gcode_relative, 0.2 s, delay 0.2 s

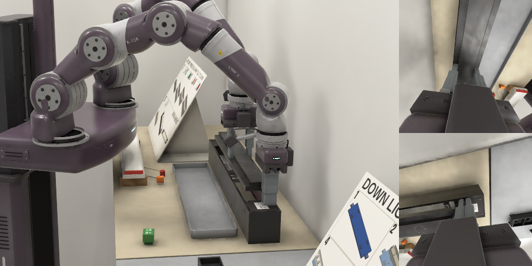R 552 -200 936, -1 0 -100, 34 -94 0, 4. L 450 25 969, -1 1 -100, -94 -34 0, 35. Base. Camera 684 -1525 1430, -21 94 -25, 98 22 1

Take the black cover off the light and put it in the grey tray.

T1 G91 G1 X0.4 Y0.1 Z-0.2 A0.0 B0.0 C0.0 S7.0
T2 G91 G1 X-30.8 Y-11.1 Z-0.6 A0.0 B0.0 C0.0 S25.2
